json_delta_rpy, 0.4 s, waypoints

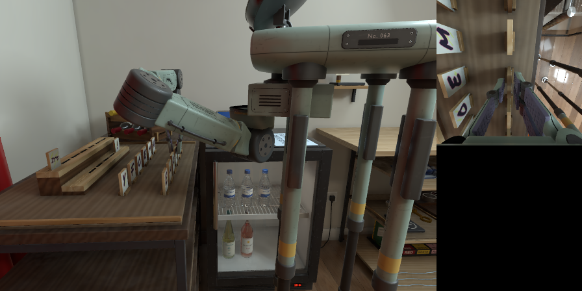R 514 -79 953, 0 0 -100, -96 -29 0, 17. Base. Camera 143 730 1200, 24 -94 -26, -97 -25 0

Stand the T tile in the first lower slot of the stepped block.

{"arm": {"position": {"x": 0.0, "y": 0.1, "z": 5.7}, "grip": 0.00}, "base": {"forward": -0.2, "left": -0.1, "turn_left": 0.0}}
